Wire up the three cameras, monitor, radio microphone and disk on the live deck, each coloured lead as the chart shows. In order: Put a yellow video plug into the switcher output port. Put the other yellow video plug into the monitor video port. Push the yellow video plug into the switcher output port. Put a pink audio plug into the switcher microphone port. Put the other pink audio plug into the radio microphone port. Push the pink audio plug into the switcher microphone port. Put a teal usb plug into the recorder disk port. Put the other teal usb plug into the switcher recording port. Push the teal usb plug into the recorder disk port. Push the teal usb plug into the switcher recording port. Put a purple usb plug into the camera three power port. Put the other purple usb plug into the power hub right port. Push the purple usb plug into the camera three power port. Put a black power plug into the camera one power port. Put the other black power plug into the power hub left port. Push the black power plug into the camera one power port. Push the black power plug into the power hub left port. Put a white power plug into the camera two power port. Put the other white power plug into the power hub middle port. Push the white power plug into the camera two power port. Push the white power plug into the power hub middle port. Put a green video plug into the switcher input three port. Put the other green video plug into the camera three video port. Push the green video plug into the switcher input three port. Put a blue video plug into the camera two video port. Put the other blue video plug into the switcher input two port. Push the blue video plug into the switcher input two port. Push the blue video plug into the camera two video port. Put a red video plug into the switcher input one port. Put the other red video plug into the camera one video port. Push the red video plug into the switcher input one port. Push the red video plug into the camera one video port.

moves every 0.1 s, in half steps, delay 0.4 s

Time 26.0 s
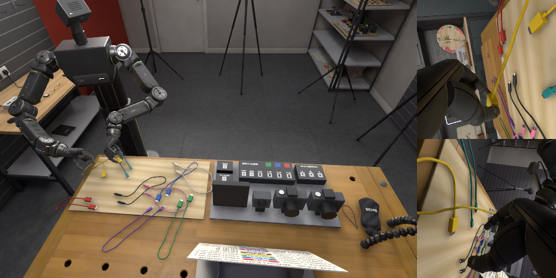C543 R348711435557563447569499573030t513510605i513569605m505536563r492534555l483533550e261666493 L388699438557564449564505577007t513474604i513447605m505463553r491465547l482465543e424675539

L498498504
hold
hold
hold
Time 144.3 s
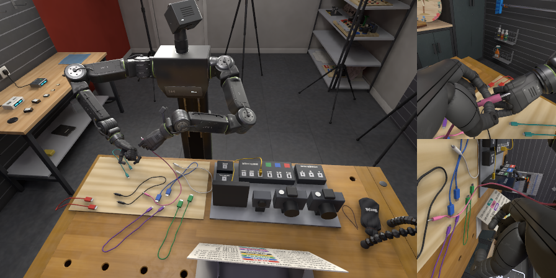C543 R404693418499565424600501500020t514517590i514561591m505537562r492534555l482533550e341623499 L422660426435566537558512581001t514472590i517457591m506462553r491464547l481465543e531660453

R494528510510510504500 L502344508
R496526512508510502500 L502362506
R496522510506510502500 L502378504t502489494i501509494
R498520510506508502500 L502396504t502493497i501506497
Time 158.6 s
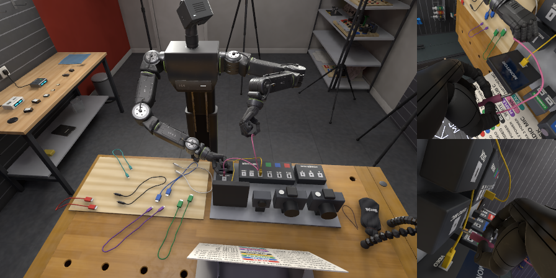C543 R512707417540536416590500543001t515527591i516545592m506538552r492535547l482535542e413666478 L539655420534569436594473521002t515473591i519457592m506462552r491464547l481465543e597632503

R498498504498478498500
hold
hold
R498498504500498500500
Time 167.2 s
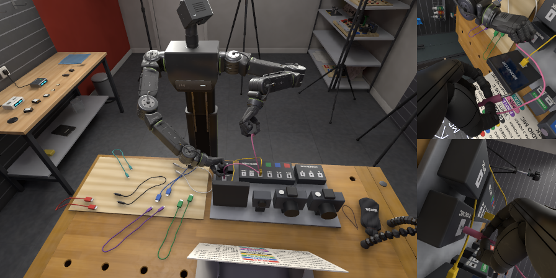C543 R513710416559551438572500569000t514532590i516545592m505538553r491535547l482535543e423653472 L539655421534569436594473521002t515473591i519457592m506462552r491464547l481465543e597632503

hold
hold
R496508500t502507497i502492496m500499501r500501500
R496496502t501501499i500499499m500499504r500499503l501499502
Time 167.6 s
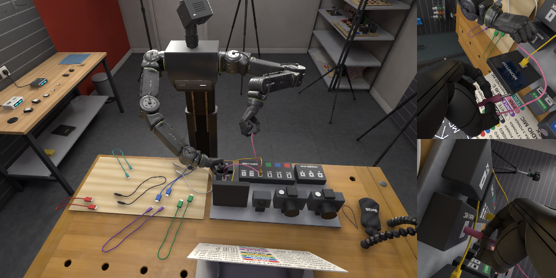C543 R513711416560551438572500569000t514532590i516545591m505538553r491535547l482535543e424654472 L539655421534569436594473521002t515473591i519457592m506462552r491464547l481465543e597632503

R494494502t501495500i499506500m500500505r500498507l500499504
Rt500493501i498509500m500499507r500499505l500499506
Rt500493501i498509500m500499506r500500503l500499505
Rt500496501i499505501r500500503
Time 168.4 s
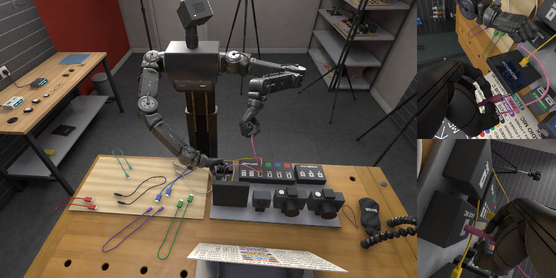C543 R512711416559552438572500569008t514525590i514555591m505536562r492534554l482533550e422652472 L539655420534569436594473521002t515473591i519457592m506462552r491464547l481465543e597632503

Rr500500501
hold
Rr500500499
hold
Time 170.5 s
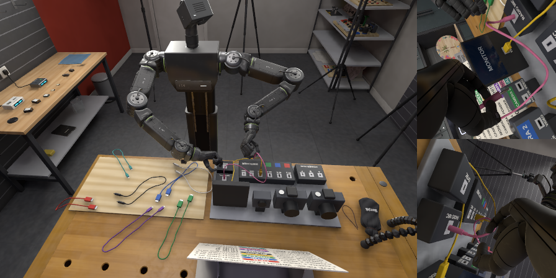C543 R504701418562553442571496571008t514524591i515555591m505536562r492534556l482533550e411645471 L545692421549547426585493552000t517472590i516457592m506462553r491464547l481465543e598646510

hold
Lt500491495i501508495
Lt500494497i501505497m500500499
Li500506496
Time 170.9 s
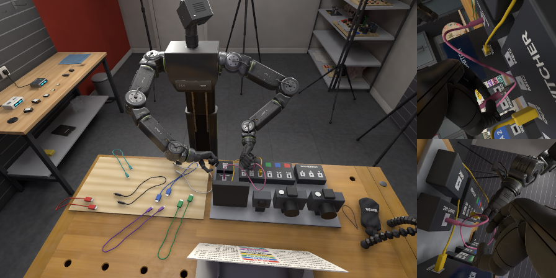C543 R501698415564554445569492572008t514524591i515555591m505536562r492534556l482533550e411644471 L545707422552541425582500557000t517472590i516456592m506462553r491464547l481465543e595654510

hold
hold
hold
hold
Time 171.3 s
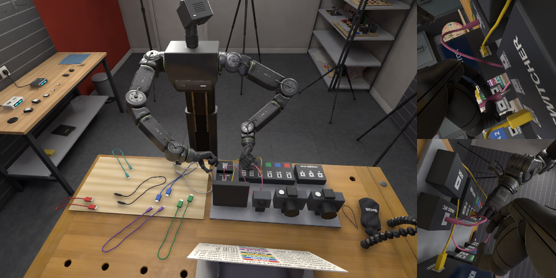C543 R501698415564554446569492572008t514524591i515555591m505536562r492534556l482533550e411644471 L545708422552541425582500557001t516472590i517456592m506462552r491464547l481465543e594655509

hold
hold
L498500502496500496500
L496502502494500492500
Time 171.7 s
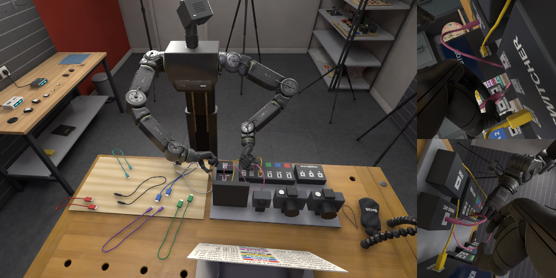C543 R501698415564554446569492572008t514524591i515555591m505536562r492534556l482533550e411644471 L545708422552541425582500557001t516472590i516456592m506462552r491464547l481465543e594655509

L496506502490500486500
L494508502486500482500
L494508502486500480500
L494506502486500482500
L494506502
L496506502494500492500
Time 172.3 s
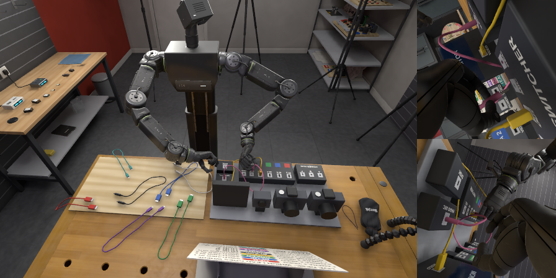C543 R501698415564554446569492572008t514524591i515555591m505536562r492534556l482533550e411644471 L545708422554534423582497557001t516472590i516456592m506462552r491464547l481465543e593657509

L498508502
L498508502
L498510502
L498512502
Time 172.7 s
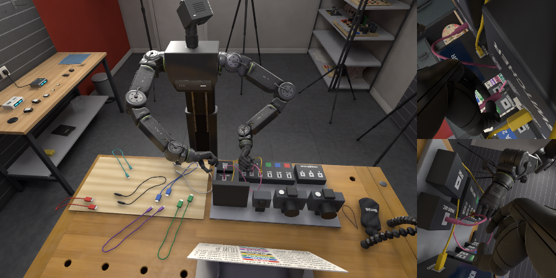C543 R501698415564554446569492572008t514524591i515555591m505536562r492534556l482533550e411644471 L544709421557526422582494557001t516472590i516456592m506462552r491464547l481465543e592660508

L498512502
L498514502
Lt500493497i501507496m500500501
L500508502t501492496i502508495
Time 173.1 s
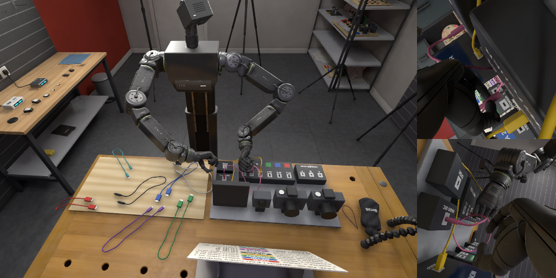C543 R501698415564554446569492572008t514524591i515555591m505536562r492534556l482533550e411644471 L544711421557524421582494557001t516472590i516456592m506462552r491464547l481465543e591661508

Lt501490495i502509494
Lt501489495i502510494
Lt502488494i503511493
Li503512492
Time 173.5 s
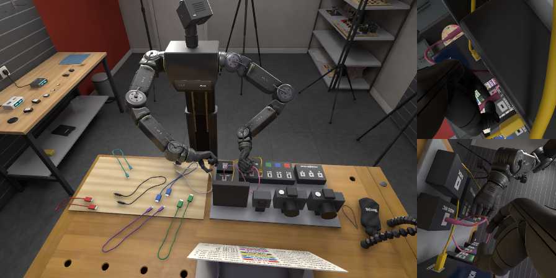C543 R500698415564554446569492572008t514524591i515555591m505536562r492534556l482533550e411644471 L544712421557524421582494557001t515472590i516456592m506462552r491464547l481465543e591662508

Lt501494497i501506496
Lt500501500i501500500
Li500499500
Lt500502500i500498500
Lt500502500i499498500
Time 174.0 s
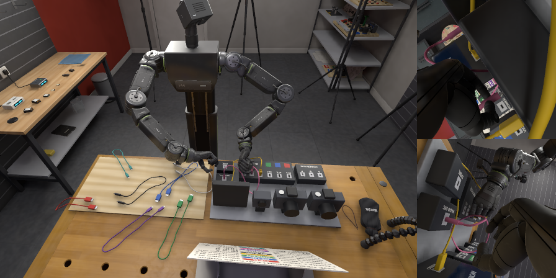C543 R500698415564554446569492572008t514524591i515555591m505536562r492534556l482533550e411644471 L544713421557525421582494557000t515472590i516456592m506462553r491464547l481465543e591662508

Lt500503500i499497500
Lt500505500i499491499m500501503r500502502l500501503
Lt500503500m500500505r501502503
Lt500499500m500500505r500501505l501502505
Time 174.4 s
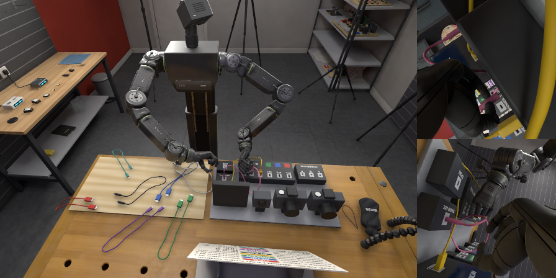C543 R501698415564554446569492572008t514524591i515555591m505536562r492534556l482533550e411644471 L544713421557525421582494557003t515474590i516454592m506462553r491464547l481465543e591662508

Li500499500m500500505r500500504l501500503
Lm499501504r500500502l500500502
Lm499501503r500500502l500500501
Lm500500502l500500501
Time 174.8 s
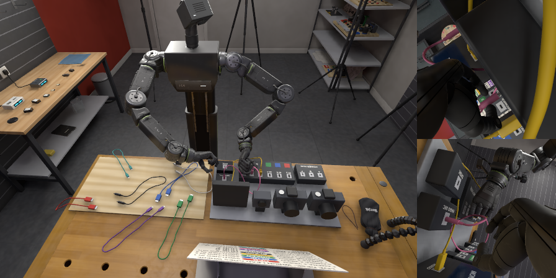C543 R501698415564554446569492572008t514524591i515555591m505536562r492534556l482533550e411644471 L544713421557525421582494557011t515478590i515447591m506463556r491466549l481466545e591662508

Lr500500502l500500501
Lm500500501l500500501
Lr500500501
Lr500500501
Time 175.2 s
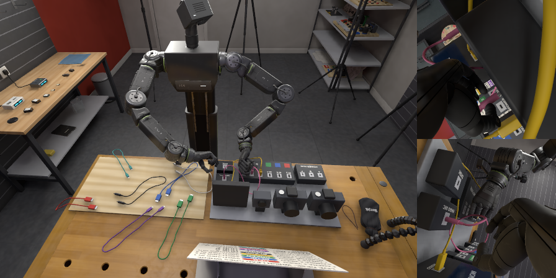C543 R501698415564554446569492572008t514524591i515555591m505536562r492534556l482533550e411644471 L544713421557525421582494557009t515476590i515446591m505463562r492466554l482466549e591662508

hold
L500496502502500502500
L504490502508498510500
L508482500518496518500
L508472500528496530500
L504466500532496536500
L500472502526498530500
hold
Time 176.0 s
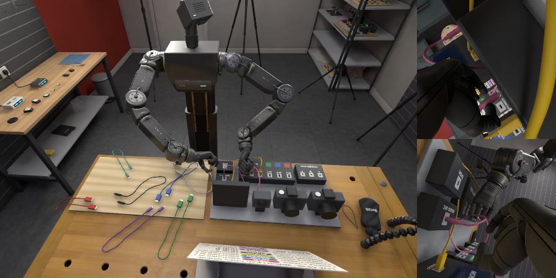C543 R501698415564554446569492572008t514524591i515555591m505536562r492534556l482533550e411644471 L544713421557526422582494557009t515476590i515446591m505464562r492466555l481466549e591662508

hold
hold
hold
hold
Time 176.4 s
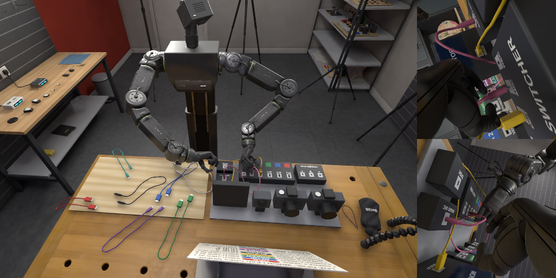C543 R501698415564554446569492572008t514524591i515555591m505536562r492534556l482533550e411644471 L546709421552546428581499558009t515476590i515446591m505464562r492466555l482466549e594655509

Lt500495500i500505500l501501501
hold
Li501505500
Li501505500
Li501505500
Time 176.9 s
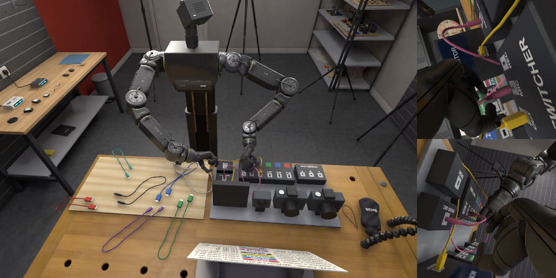C543 R501698415564554446569492572008t514524591i515555591m505536562r492534556l482533550e411644471 L545709421550550430581500558009t515476590i515446591m505464562r492466555l482466549e595654509

Lt500498500i500505500
Lt500497500i500505499
Lt500501500i500501500
Lt500497498i501504497m500500499r500500499l500500499
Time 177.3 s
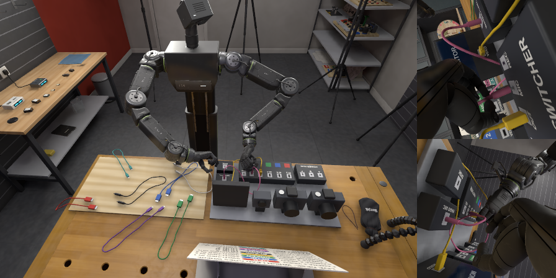C543 R501698415564554446569492572008t514524591i515555591m505536562r492534556l482533550e411644471 L545709421551550430581500558000t515471590i516452592m505464562r492466555l482467550e595654509

Lt501493497i502507496m500500497r500500497l500500498
Lt501491496i502509495
Lm500500497l501500498
Lm500500497r500500498l501499498
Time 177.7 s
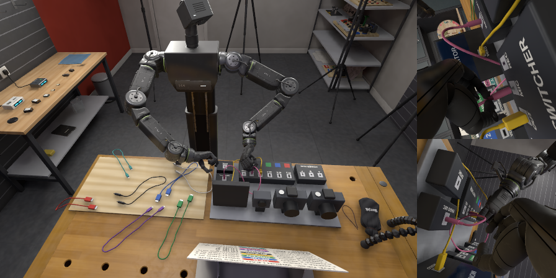C543 R501698415564554446569492572008t514524591i515555591m505536562r492534556l482533550e411644471 L545709421550550430581500558000t515471591i516454592m505464562r492466555l482467550e595654509

Lt501492496r500500498
Lm500500497r500500498l500500498
Lr500500498l500500498
Lt501494498i501506497m500500498r500500498
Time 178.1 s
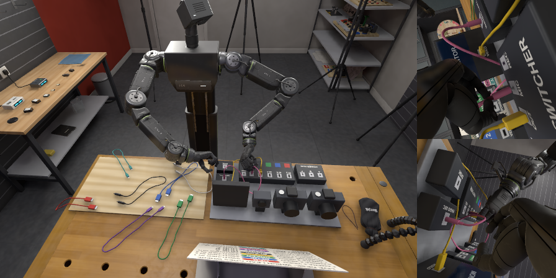C543 R501698415564554446569492572008t514524591i515555591m505536562r492534556l482533550e411644471 L545709421551550430581500558000t514469590i516456591m505464559r492466553l482467548e595654509

Lt501497499i501504498m500500498r500500498l500499498
Lm500499499r500499498
Lt501496498r500499499
Lr500499500
hold
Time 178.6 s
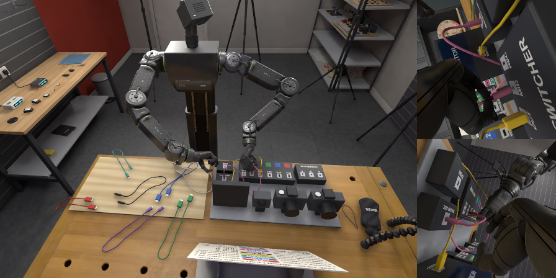C543 R501698415564554446569492572008t514524591i515555591m505536562r492534556l482533550e411644471 L545709421551550430581500558000t514469590i516456592m505464555r492466550l482467545e595654509

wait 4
L498500502
L498502502
L498508502
L500512502
L500518502t501495498i501505497
L502522500t501494498i501506497m500500499r500499499l500499500
L502526500t501493497i501507496
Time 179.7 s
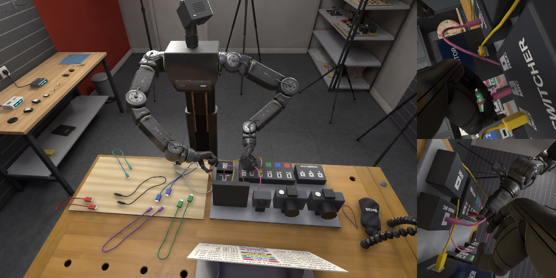C543 R501698415564554446569492572008t514524591i515555591m505536562r492534556l482533550e411644471 L545709421551550430581500558000t514470590i516456592m505463554r492465549l482466544e595654509

L502528502t502492497i501508496l500499499
L502522502t502492496
Li501509496r499500499
hold
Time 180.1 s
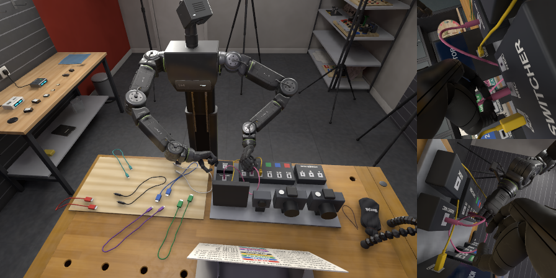C543 R500698416564554445569492572008t514524591i515555591m505536562r492534556l482533550e411644471 L545710421551550430581500558000t514469590i517455591m505463554r492464548l482465544e594655509

hold
hold
hold
L502518502
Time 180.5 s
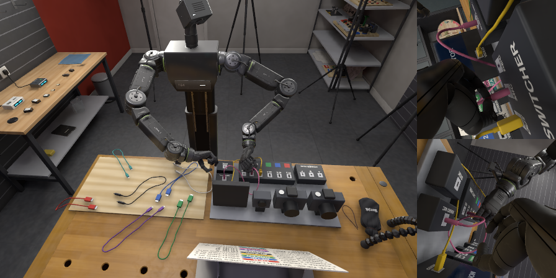C543 R500698416564554445569492572008t514524591i515555591m505536562r492534556l482533550e412644471 L545711421551549429581501558000t514469589i516456591m505463553r491464547l482465543e594656509

L502508504t501493497i501506497r500500501l500501501
L502498504t501499499i500499499m500501503r500501503l500500502
L502494504t501505501i499492501m500501506r501503505l501502505
L500494504t501507501i499491501m500500508r500501504l501502506
Lt501507501i499491501m500500506
Lt500503501i499496501r500500502l500501502
Lr500501502l500500501
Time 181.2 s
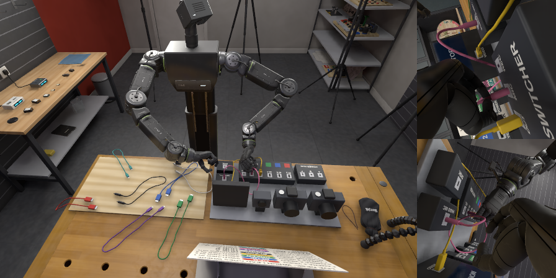C543 R500698415564554446569492572008t514524591i515555591m505536562r492534556l482533550e412644471 L545711421550550430581500558000t514469589i516454590m505463555r491465549l481465544e594656509

Lr500500502
Li500501500r500500502
hold
hold
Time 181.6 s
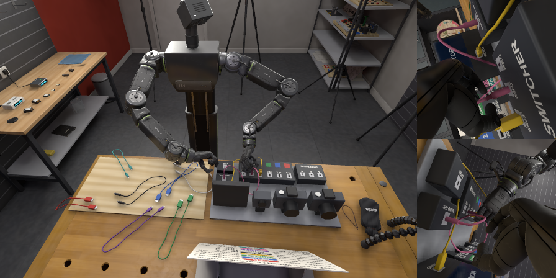C543 R500698415564554445569492572008t514524591i515555591m505536562r492534556l482533550e411644471 L545710422550550430581500558009t515476591i514445592m505464562r492467553l482467549e594655509

R470490506t500497500i500503500 L486480518t500503500i500497500
R440482510500502502500t499491501i499509500 L470462532t499508499i499492499
R400470511502504506500t499490500i499510500 L440438532498504504500t499511501i499490500
R372464515502506508500 L412424519498508508500t499508501i499492500
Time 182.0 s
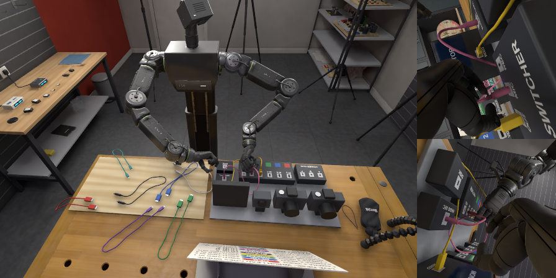C543 R501698415564554446569492572008t514524591i515555591m505536562r492534556l482533550e411644471 L545711422551550430581500558009t515476591i514446592m505464562r492467555l482467550e594655509

R352458515502506510500 L390418493496512514500t499504500e474512454
R344458515502506510500 L378420471496514518500e460520438
R340456515504506512500 L374424457494516520500e449526428
R340456517504506512500 L372426451494518520500e441526424
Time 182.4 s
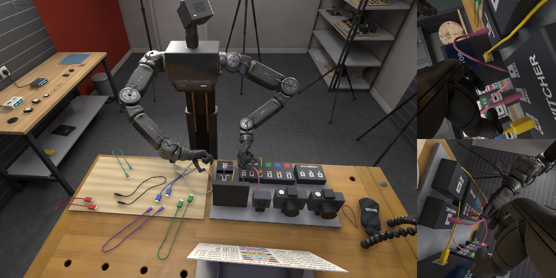C543 R491695416562555445570493571021t514516591i514563592m505536562r492534556l482533550e404641471 L540705425549550429582501558022t514484591i514437592m505464562r492467555l482467550e595654509

R342454517504506512500 L374428451494518520500e437522424
R346456517504506510500 L378428453494518520500e433518425
R364462515504506510500 L392436459494516518500e439510434
R388468511502506508500 L410448467494512514500
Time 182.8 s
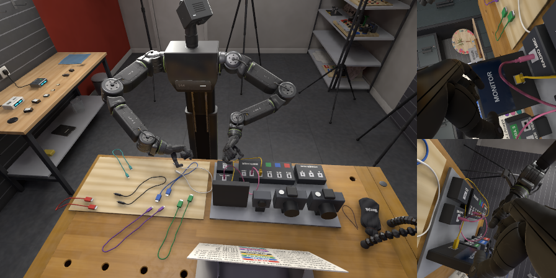C543 R467689418557559443573496569024t513514591i514565591m505536562r492534556l482533550e386632477 L521693420539553425585510552025t513486591i513435592m505464562r492467555l482467550e590657501

R426478507502504506500 L442466480496508510500
R462488506
hold
hold
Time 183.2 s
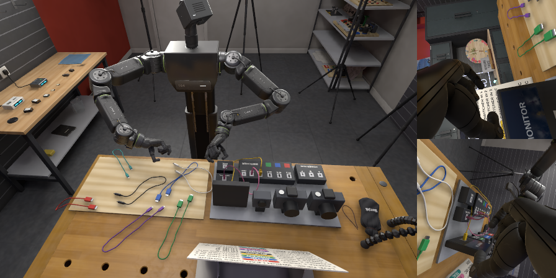C543 R441682420551563442576499566024t513514591i514565591m505536562r492534556l482533550e371623489 L501681412526554420588521543025t513486591i513434592m505464562r492467555l482467550e578660488

hold
hold
hold
hold
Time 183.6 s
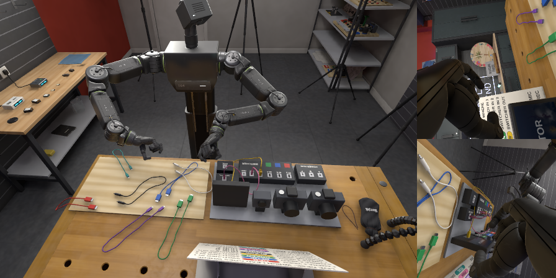C543 R437681420550564442576500565024t513514591i514565591m505536562r492534556l482533550e369622491 L497679410523554419588523541025t513486591i513434592m505464562r492467555l482467550e576660485

L502500500
hold
hold
hold
hold
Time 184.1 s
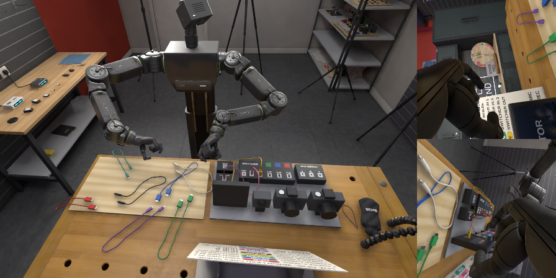C543 R437681420550564442576500565024t513514591i514565591m505536562r492534556l482533550e369622491 L497679410523554419588524541025t513486591i513434592m505464562r492467555l482467550e576660485

B499498500
B498490500
B495479500
B492468500
B488458500
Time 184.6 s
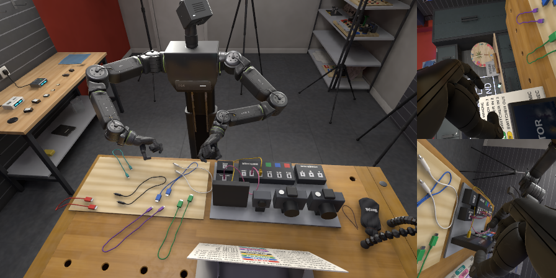C543 R437681420550564442576500565024t513514591i514565591m505536562r492534556l482533550e369622491 L497679410523554419588524541025t513486591i513434592m505464562r492467555l482467550e576660485

B486449500
B485442500
B484437500
R500500500 B483434501
